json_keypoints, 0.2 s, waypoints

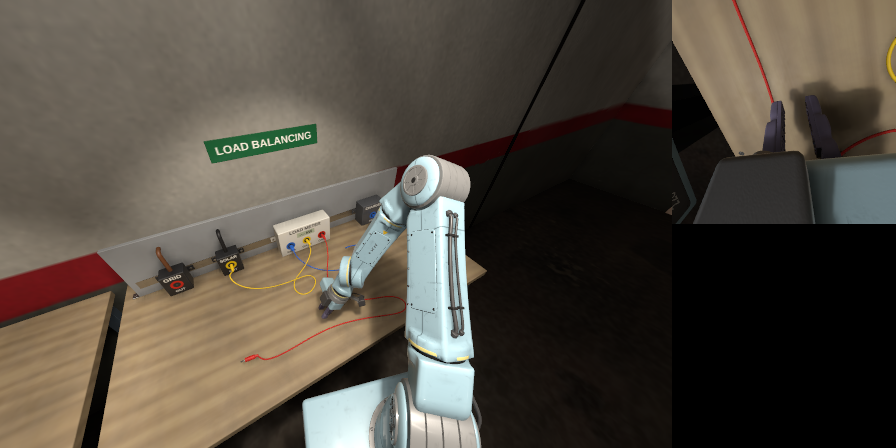R 395 120 63, -7 46 -88, 99 15 0, 22. Base. Camera 23 165 745, 75 -17 -64, -22 -98 0
{"arm": {"points": [403.5, 64.1, 168.9, 374.3, 116.8, 63.0, 415.9, 122.9, 62.9]}, "base": [0.0, 0.0, 0.000]}

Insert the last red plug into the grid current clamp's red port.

{"arm": {"points": [403.6, 64.7, 168.9, 374.4, 117.2, 62.9, 416.0, 123.4, 62.8]}, "base": [-12.7, 44.3, 0.000]}
